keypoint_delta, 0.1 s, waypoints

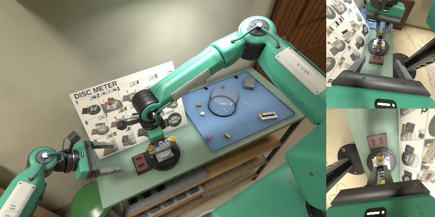R -76 635 375, 0 100 0, -41 0 91, 19. L -211 605 303, 75 57 34, 41 0 -91, 88. Base. Camera 763, -5 76 64, 100 7 0

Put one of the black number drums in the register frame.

R500518499497500505500500497 L501499500500502499500503499 B500500500
